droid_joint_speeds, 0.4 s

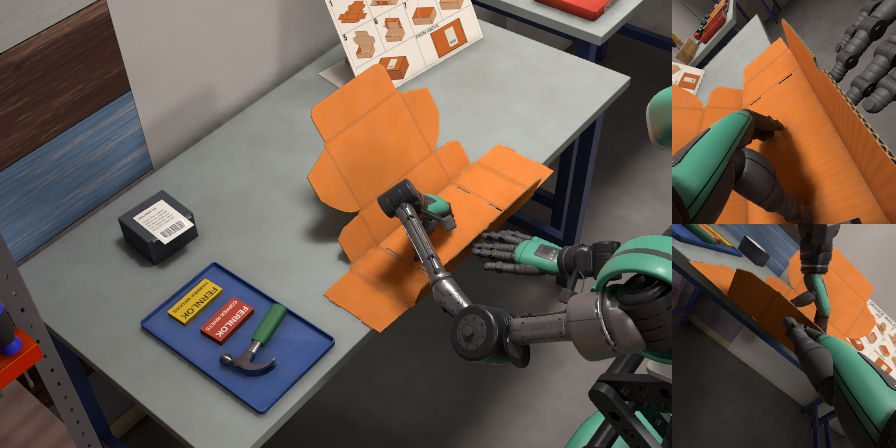R joints 10 13 -59 126 -41 -79 52, 386 42 791, 37 3 -93, 93 8 37, 25, tips 56 104 74, 26 141 100, 7 147 110, -17 145 97, -39 123 85. L joints 61 19 -43 69 75 -79 -58, 577 40 796, 1 -1 -100, -4 100 -1, 96, tips 15 13 123, 21 -106 124, 1 -108 125, -13 -107 122, -28 -103 103. Torso joints 199. Base. Camera -155 1113 2140, 49 -52 -70, -77 -64 -6

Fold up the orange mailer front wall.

[0.30, -0.05, 0.10, -0.12, 0.46, -0.20, -0.08, 0.69, 0.000, 0.000, 0.000, 0.000, 0.000, 0.000, -0.005, 0.002, -0.010, 0.000, -0.002, 0.004, 0.000, 0.000, 0.000, -0.01, 0.00, 0.00, 0.01, 0.00, 0.00, 0.01, 0.07, 0.000, 0.000, 0.000, 0.000, 0.000, 0.000, 0.004, 0.002, -0.003, 0.000, 0.000, 0.000, 0.000, 0.000, 0.000, 0.001, 0.000, 0.000, 0.000]
